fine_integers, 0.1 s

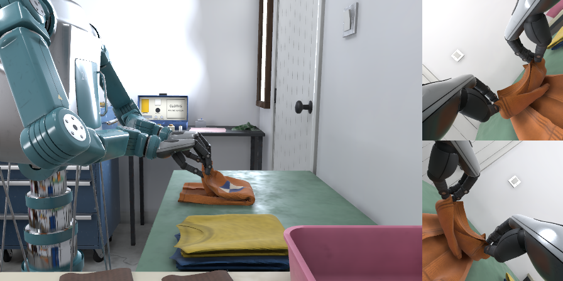R 453 -86 869, 63 -6 -78, 78 11 62, 0, tips 17 41 123, 22 56 126, 4 56 125. L 460 64 869, 63 -6 -78, -75 24 -62, 0, tips 14 -45 122, 22 -56 126, 4 -48 122. Base. Camera 443 -1030 1097, 3 99 -15, 100 -3 1
45271,-8646,86861,17187,18735,5441,0,1689,4130,12331,2176,5634,12583,435,5582,12533,45974,6374,86872,-15631,20446,-6197,0,1359,-4470,12171,2206,-5590,12600,375,-4780,12233,0,0,0

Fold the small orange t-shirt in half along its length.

44076,-8568,86346,17001,18508,5671,0,2036,7352,10599,1888,3057,11279,464,4349,11891,44749,6546,86362,-15448,20144,-6422,0,1960,-7312,10575,1883,-2894,11200,461,-4217,11920,11,-2,0
